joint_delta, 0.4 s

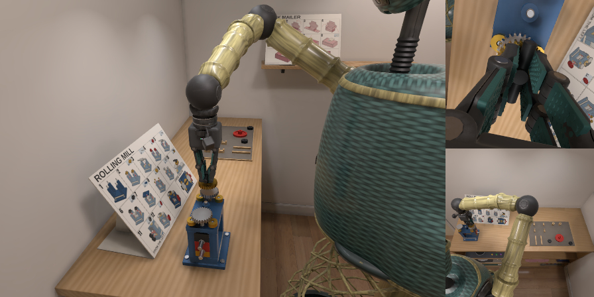R joints 122 -2 79 111 118 70 -13, 436 277 242, 0 -1 -100, 90 44 0, 14. Torso joints 655. Base. Camera 43 771 624, 51 -74 -44, -83 -56 -1

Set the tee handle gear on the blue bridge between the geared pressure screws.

R501447516466508498521487 B500500500
